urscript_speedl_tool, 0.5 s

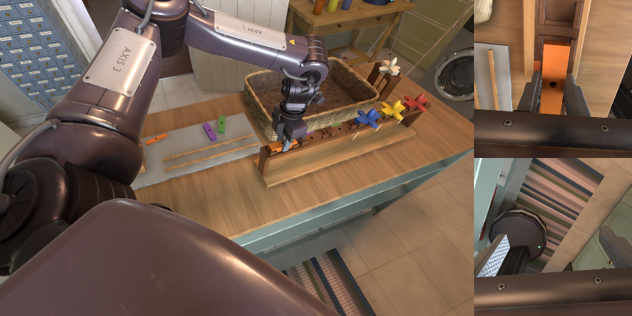R 553 365 61, 0 100 0, 80 0 -59, 110. L 143 508 418, 0 100 0, 35 0 -94, 25. Base. Head 36 54. Camera 1541, 0 81 58, 100 0 0

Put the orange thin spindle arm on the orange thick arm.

speedl(in_tool([0.000, 0.000, 0.000, 0.00, 0.00, 0.00]), a=5) # right
rq_move(0) # right
speedl(in_tool([0.000, 0.001, 0.001, 0.00, 0.00, 0.00]), a=5) # left
rq_move(171) # left
set_base([0.000, 0.000, 0.000])
set_head([0.00, 0.00])
